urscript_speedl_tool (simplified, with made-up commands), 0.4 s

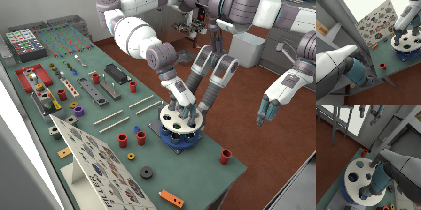R 113 588 595, 0 100 0, 63 0 -78, 51, tips 22 10 153, 21 106 155, 9 56 78. L 377 484 497, 0 100 0, 72 0 69, 27, tips 21 -25 153, 22 -91 155, 9 -54 93. Base. Camera 710, 2 67 75, 100 -3 0

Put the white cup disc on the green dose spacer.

right: speedl(in_tool([0.000, 0.000, 0.009, 0.00, 0.02, -0.01]), a=5)
right: rq_move(180)
right: set_thumb([0.000, 0.000, 0.000])
right: set_index([0.000, 0.000, 0.000])
right: set_middle([0.000, 0.000, 0.000])
left: speedl(in_tool([0.000, 0.000, 0.000, 0.00, 0.00, 0.00]), a=5)
left: rq_move(197)
left: set_thumb([0.000, 0.000, 0.000])
left: set_index([0.000, 0.000, 0.000])
left: set_middle([0.000, 0.000, 0.000])
set_base([0.000, 0.000, 0.000])
